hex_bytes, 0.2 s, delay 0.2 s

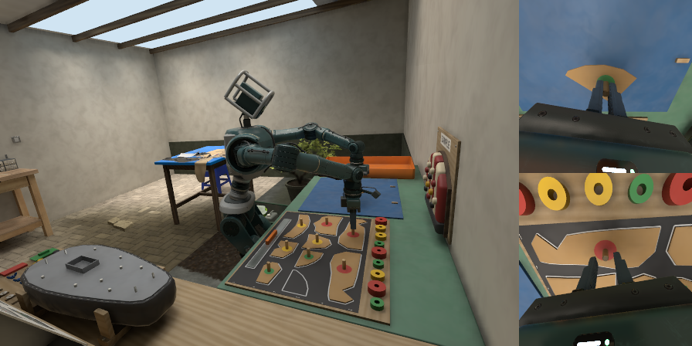R 327 499 968, 0 100 0, -27 0 -96, 30. L 458 463 1294, -1 100 -1, 80 0 -60, 10. Base. Camera 559, -3 25 97, 100 10 0

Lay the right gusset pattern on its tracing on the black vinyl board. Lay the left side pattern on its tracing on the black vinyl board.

5F284B6CF800800800BB480180280F80F8177E3FFF800800800
